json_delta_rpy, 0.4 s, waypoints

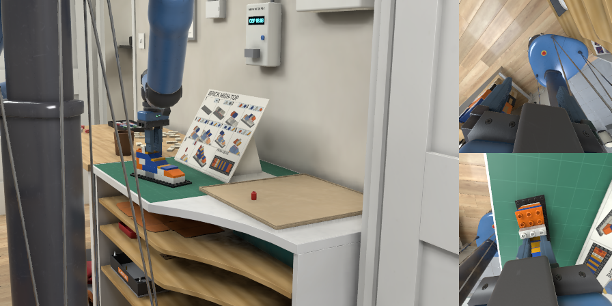R 538 87 102, 0 0 -100, 91 -41 0, 21. L 134 225 99, -9 -1 -100, 0 -100 1, 94. Base. Camera -1097 -796 451, 92 35 -19, 36 -93 1

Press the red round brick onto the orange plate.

{"right": {"position": {"x": -5.2, "y": -13.9, "z": 16.7}, "rotation": {"roll": 0.0, "pitch": -0.1, "yaw": 0.1}}, "left": {"position": {"x": 0.4, "y": 0.1, "z": 0.3}, "rotation": {"roll": 0.2, "pitch": 0.2, "yaw": 0.0}}, "base": {"forward": 0.2, "left": -0.1, "turn_left": 0.0}}
